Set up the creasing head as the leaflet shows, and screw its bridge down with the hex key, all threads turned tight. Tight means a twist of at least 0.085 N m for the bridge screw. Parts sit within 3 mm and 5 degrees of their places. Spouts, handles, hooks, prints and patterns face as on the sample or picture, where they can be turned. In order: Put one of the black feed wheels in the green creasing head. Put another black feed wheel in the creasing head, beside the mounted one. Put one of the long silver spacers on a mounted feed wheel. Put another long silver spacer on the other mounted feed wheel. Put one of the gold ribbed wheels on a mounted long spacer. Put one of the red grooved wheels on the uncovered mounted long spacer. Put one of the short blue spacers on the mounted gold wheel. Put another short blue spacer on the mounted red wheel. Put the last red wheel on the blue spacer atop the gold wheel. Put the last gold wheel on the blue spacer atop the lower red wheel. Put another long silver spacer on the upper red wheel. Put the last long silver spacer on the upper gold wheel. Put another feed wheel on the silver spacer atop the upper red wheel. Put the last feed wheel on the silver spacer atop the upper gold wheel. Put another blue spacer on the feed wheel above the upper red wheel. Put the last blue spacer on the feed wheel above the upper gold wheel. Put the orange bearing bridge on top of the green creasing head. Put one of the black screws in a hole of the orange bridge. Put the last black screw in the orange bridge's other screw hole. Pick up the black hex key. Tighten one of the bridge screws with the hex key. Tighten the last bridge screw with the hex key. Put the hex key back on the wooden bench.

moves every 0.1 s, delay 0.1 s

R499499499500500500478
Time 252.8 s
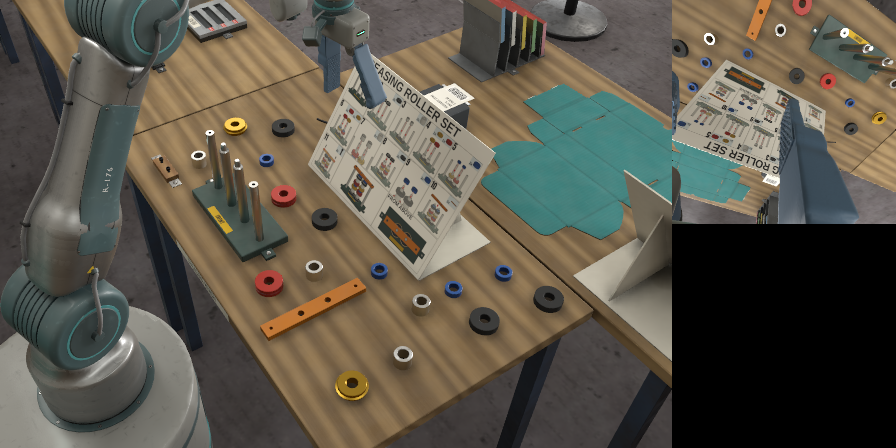C545 R496680512501600501430500572090e437602439

R497513501497497501500
R493535504492493502500
R491552508488490503500
R490556508487489504500
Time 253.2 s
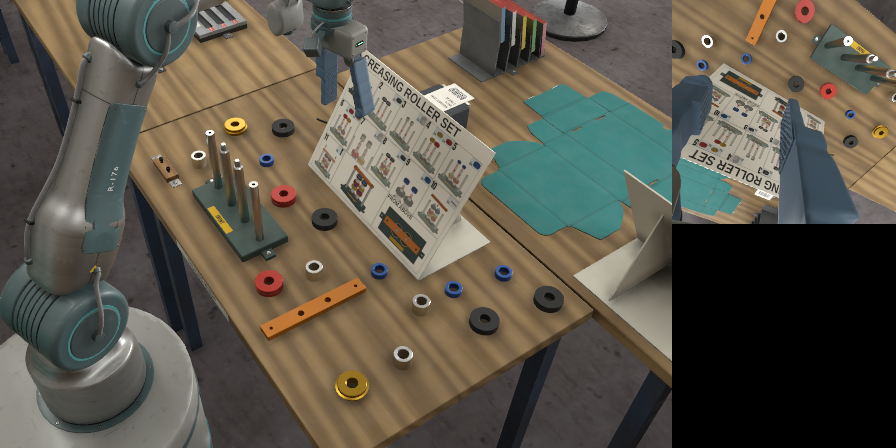C545 R495690514499600493426504567068e439605443

R489556507487489505500
R489555506488489505500
R490555507488489505500
R490555507488489506500
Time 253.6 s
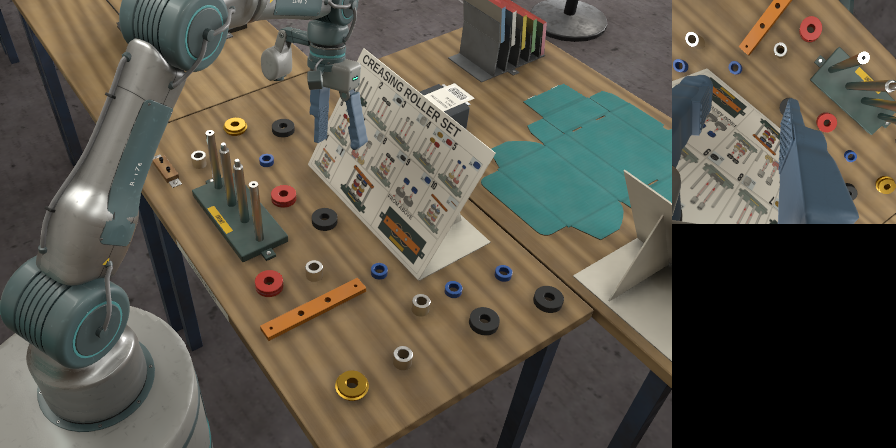C545 R490715518494596473415510552068e445618459

R490556507488489507500
R490555506489490507500
R490555506489490508500
R490554507489490508500
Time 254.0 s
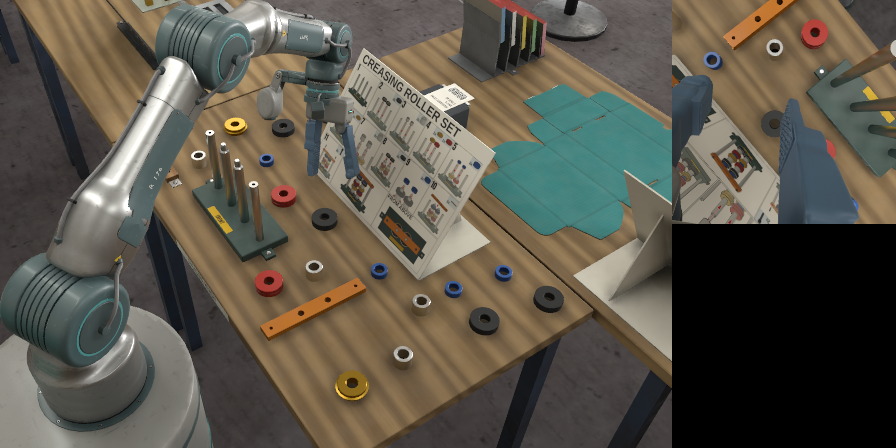C545 R486740521491588454407509536068e449638475

R491549506489491509500
R492540504489491509500
R495525501492493506500
R498509500497497503500
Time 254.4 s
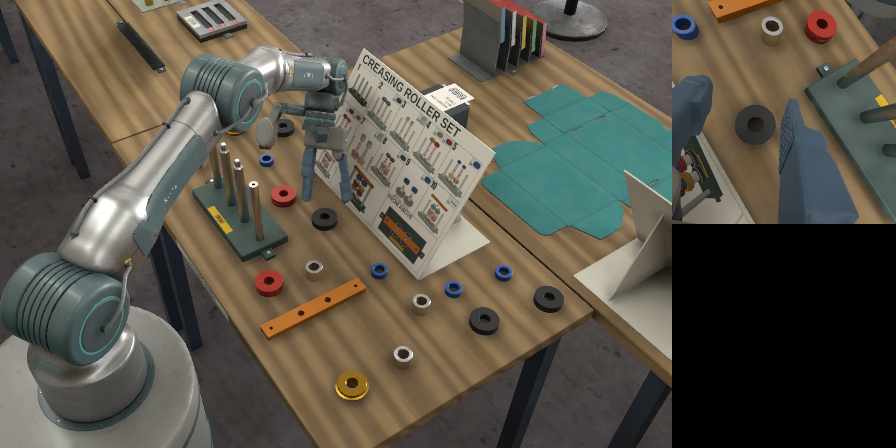C545 R483760524487578438402501521068e451665488

R500499498
hold
hold
hold
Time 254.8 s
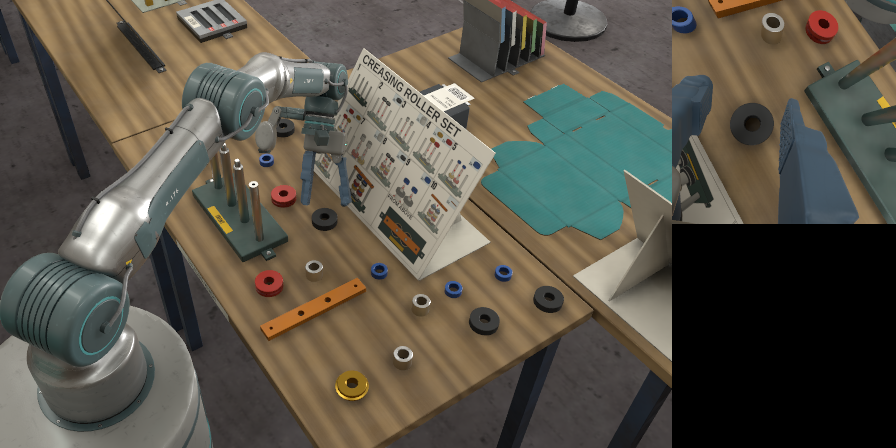C545 R483761524487577437402500520068e452670489

hold
R499498497
R499497497
hold
hold
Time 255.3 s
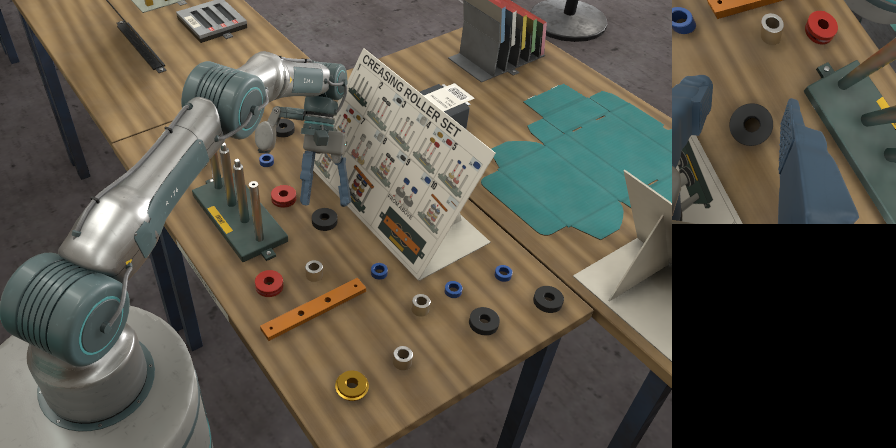C545 R482761524487577437402500520068e451670489

R500501499
R500512498
R500523498
R500524498
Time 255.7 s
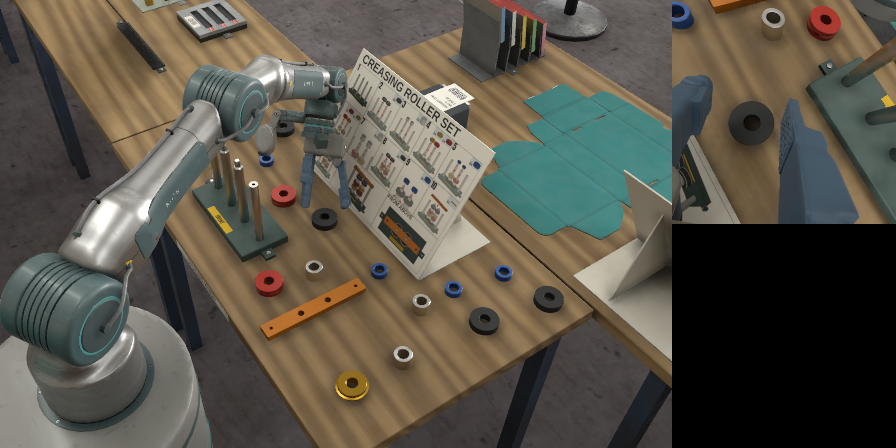C545 R482765524487577437402500520068e452671489

R500518498
R500511498
R500506498
R500502498
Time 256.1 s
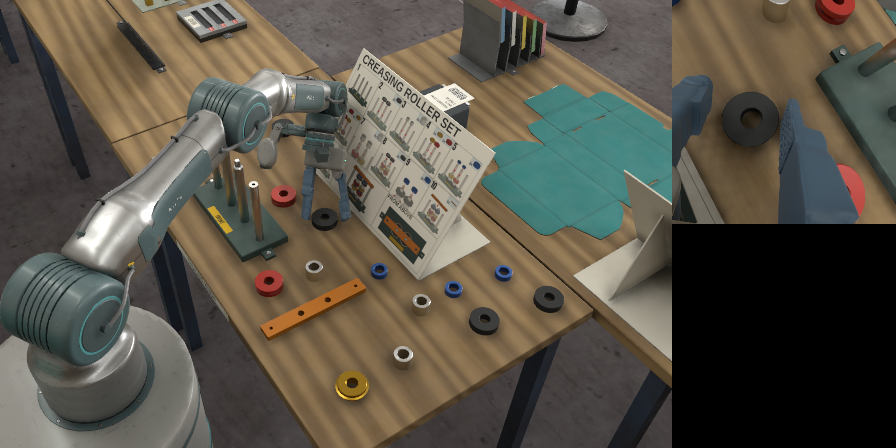C545 R483772524487577437402500520068e452678490

R500500498500500500479
hold
R499499499
hold
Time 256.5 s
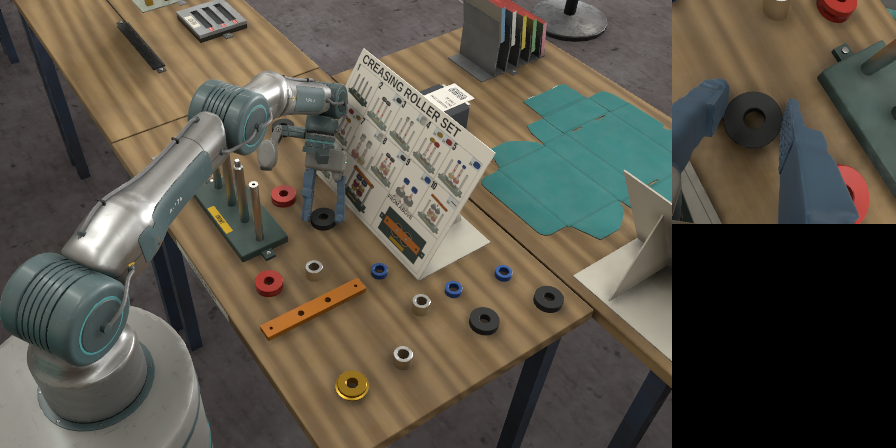C545 R483773524487577437402500520055e452679490

hold
hold
R491476499501505499490
R481454499502511499500
R471444500503515499500
